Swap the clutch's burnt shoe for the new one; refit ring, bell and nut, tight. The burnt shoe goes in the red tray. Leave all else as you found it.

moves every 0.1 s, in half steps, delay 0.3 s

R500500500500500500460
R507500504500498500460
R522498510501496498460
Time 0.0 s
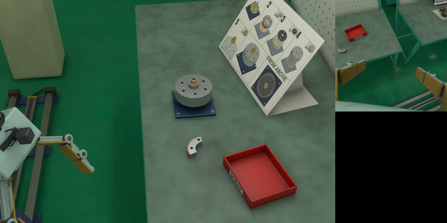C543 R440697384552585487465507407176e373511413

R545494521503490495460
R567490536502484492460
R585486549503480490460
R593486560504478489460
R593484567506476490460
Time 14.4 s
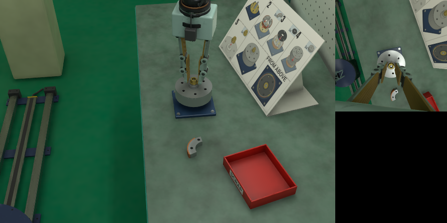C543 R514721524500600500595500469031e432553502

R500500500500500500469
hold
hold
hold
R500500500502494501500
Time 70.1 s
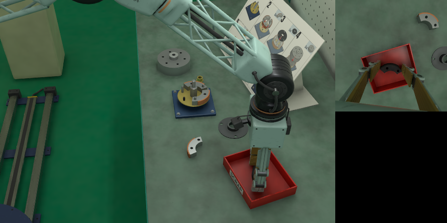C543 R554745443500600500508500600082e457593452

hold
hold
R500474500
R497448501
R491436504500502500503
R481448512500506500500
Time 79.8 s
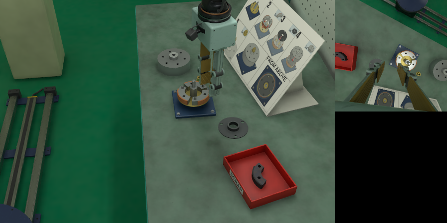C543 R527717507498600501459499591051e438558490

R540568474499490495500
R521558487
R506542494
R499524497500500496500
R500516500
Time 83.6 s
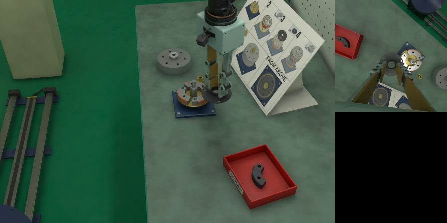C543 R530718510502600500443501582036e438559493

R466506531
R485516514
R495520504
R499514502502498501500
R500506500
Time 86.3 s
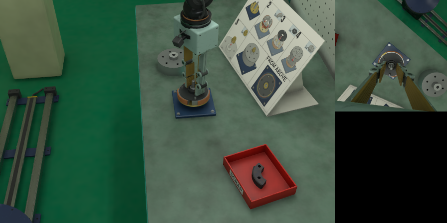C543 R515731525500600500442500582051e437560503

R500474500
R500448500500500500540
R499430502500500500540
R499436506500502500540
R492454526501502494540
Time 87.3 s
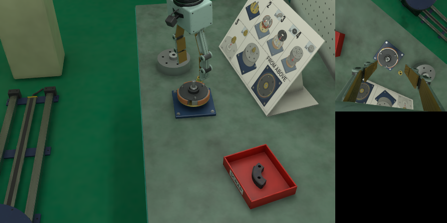C543 R512715535511599504444503583120e425546506

R472518601519502471500
R472520601520502472500
R470528600522502473500
R471534594523502476500
R474540582518502480500
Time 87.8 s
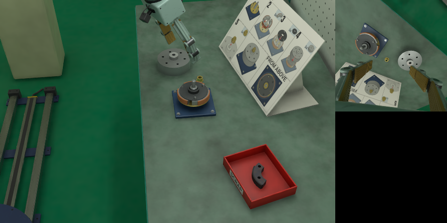C543 R505717559534593515448505585140e416541517

R481544558514498487500
R492542526508500493500
R500536509
R500526500503498499500
R499518497
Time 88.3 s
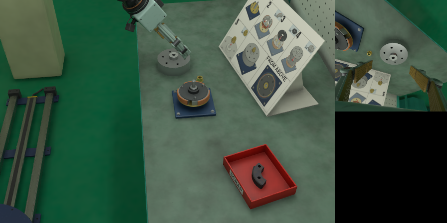C543 R499728579549583527451501587140e416550532

hold
hold
hold
R500516500
R500534500
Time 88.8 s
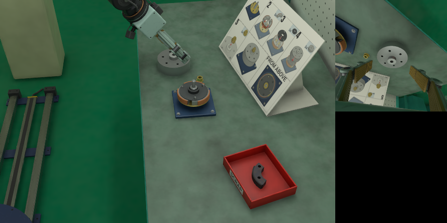C543 R499732579549582528450500586140e419553532

R502544501
R500542500
R499536502
R500528500
R500518500
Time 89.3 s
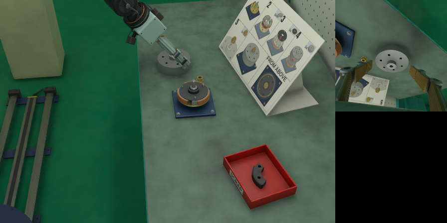C543 R499739579549583528450500586140e422557534

R500512500
hold
hold
hold
R500500500500500500467
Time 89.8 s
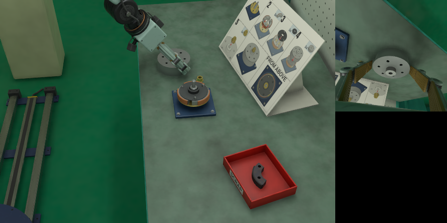C543 R499745579549582528450500586140e425563536

hold
hold
hold
hold
hold
hold
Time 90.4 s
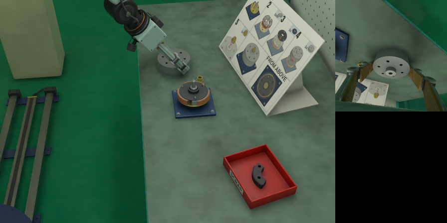C543 R499745579549582528450500587121e425563536

hold
R504476493
R505452482499502502500
R510428462499506502500
R515418442500508500500
R521422427500510500500
R522428418500510500500
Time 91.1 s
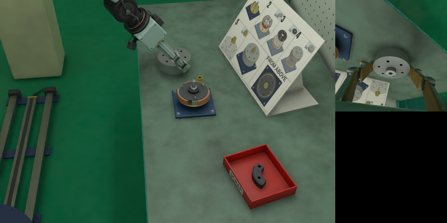C543 R500739576549583528451500587121e422556532

R524438417500512500500
R523444412500512500500
R524446410500514500500
R528450407498514499500
R527458405498514499500
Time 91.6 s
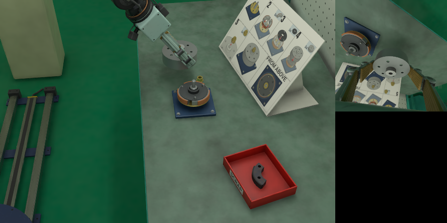C543 R505722559551583524458500591121e418544518

R527466405499514497500
R524486414498512499500
R518504432498510499500
R512520459
R504526481
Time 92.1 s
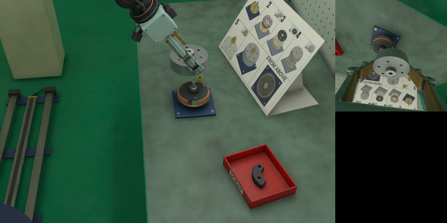C543 R512710532554583518470499595121e417535500

R499522497498502499500
R499514502
hold
hold
hold
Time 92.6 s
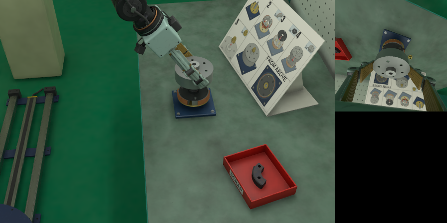C543 R515716524554582515473500596121e421539499

hold
R498508499
R498520499
R500532500
R497540501
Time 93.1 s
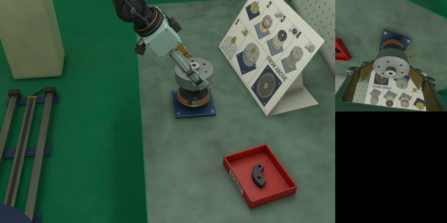C543 R514717524554583515473500596121e421540499

R497542501
R498542499
R498538499
R498534499
R498524499
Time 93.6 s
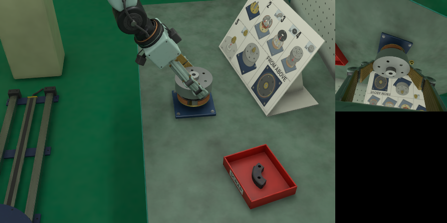C543 R514727525554582515473500596121e427546500

R500512500
R498502499
hold
hold
R500504500500500500519
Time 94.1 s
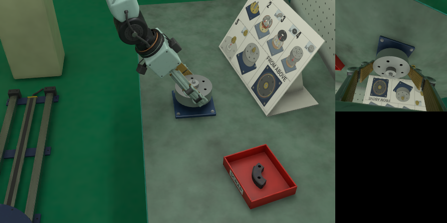C543 R514734524554582515473500596121e432553501

hold
hold
hold
hold
hold
hold
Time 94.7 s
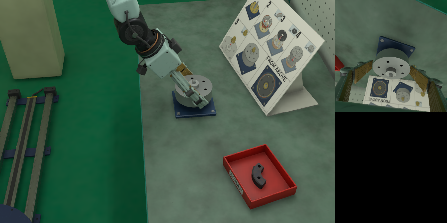C543 R515735524555582515473500596140e432553502

hold
R500474500
R500444500
R497420501
R501418503499498502500
R504432514492488507500
R507448525484476512460
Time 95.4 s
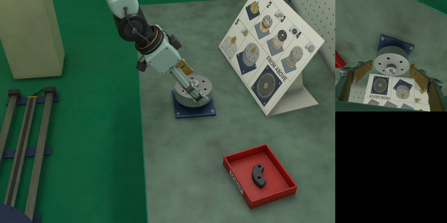C543 R514727524555582515473500596140e426545500

R508472534480470514460
R509486533479470513460
R509492533480470514460
R508496539479464516460
R511498550477452519460
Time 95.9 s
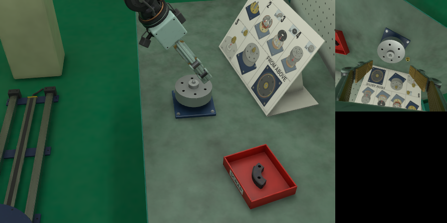C543 R515713529547587515460507591131e419538500

R514504556475444523460
R515510559476442526460
R513516558479442525469
R513522558482440524500
R513540554486446524500
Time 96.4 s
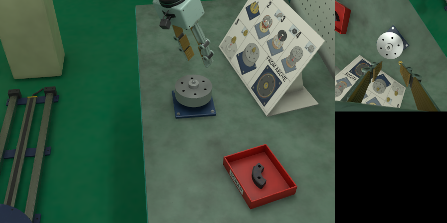C543 R518713542525597509422514561057e423545509

R511560545491456520500
R506576529495470513500
R502584513498486503500
R501576503
R501558498
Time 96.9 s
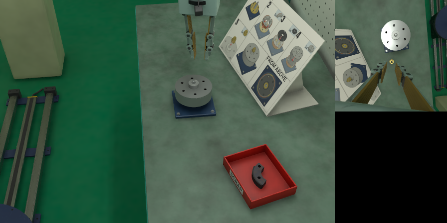C543 R521722555500600500401500517033e435568520

R501534498
R498520499
R500512500
hold
hold
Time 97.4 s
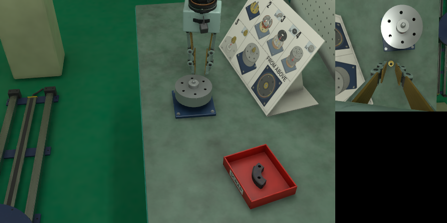C543 R521738556500600499401500513033e439576522

hold
R500512500
R500526500
R500530500
R500522500500498500500
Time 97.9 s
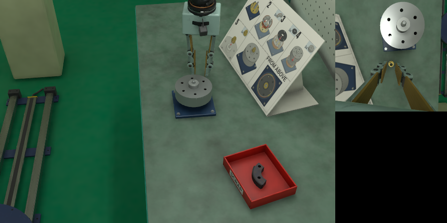C543 R521739556500600500401500514033e439576522

R500514500
R502510501
R500504500
hold
R500500500500500500467
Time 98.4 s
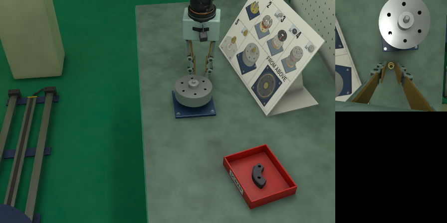C543 R521745556500600500401500513033e441580523

hold
hold
hold
hold
hold
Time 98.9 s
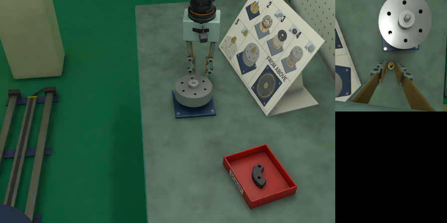C543 R521745556500600500401500513023e441580523

hold
hold
R500472500
R499440497
R497408489500490500500
R494400478501476503500
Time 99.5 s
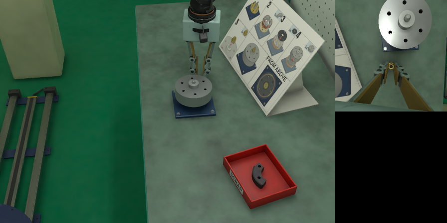C543 R521744556500600500401500513018e441579523

R489404459500458504500
R486416444498442503500
R485442434499432502500
R482458430498428503500
R482474430498428503500
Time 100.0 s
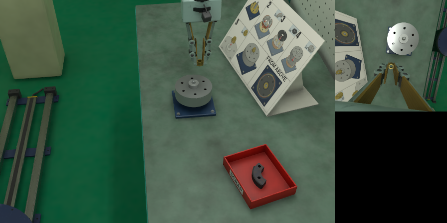C543 R520721550501600501401501490018e434564518

R482484430498430503500
R485494434499432502500
R486502439497438501500
R489512459497456501500
R492518477497476501500
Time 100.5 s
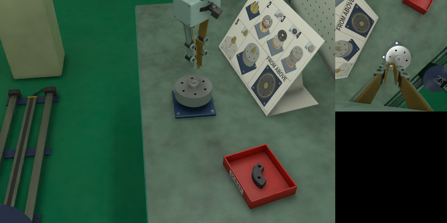C543 R515712530500600501432501427018e429551504

R498520492
R501514498
R502506501
hold
hold
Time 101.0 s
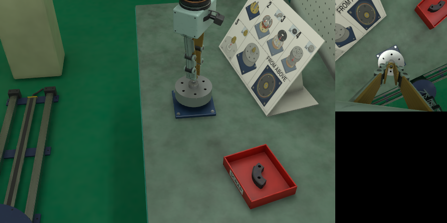C543 R514716524500600500449500414018e430551501

hold
R500510500
R500518500
R500520500
R498514499
hold
